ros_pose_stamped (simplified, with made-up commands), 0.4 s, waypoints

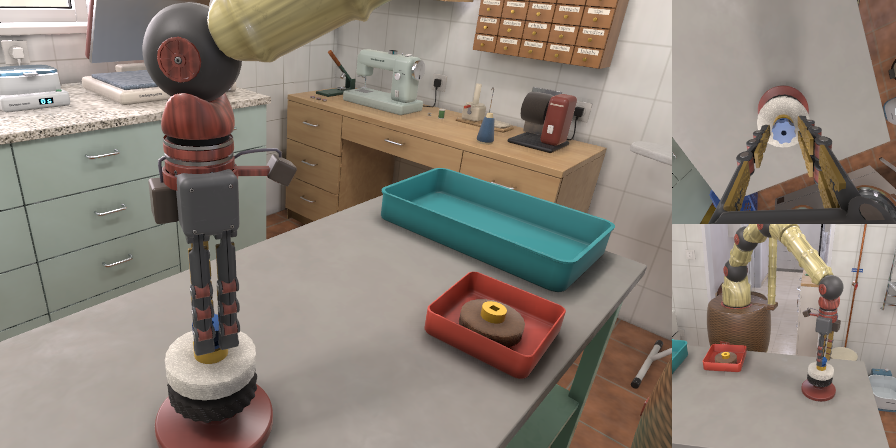R 480 576 158, -1 0 -100, -98 19 1, 45. Camera 43 750 501, 71 -55 -43, -59 -81 6
pose: {position: {x: 0.4797, y: 0.5759, z: 0.1578}, orientation: {x: 0.634, y: -0.773, z: -0.004, w: 0.005}}
gripper: {position: 0.0448}

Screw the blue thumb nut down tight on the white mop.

pose: {position: {x: 0.4795, y: 0.5764, z: 0.1579}, orientation: {x: 0.906, y: -0.424, z: -0.006, w: 0.004}}
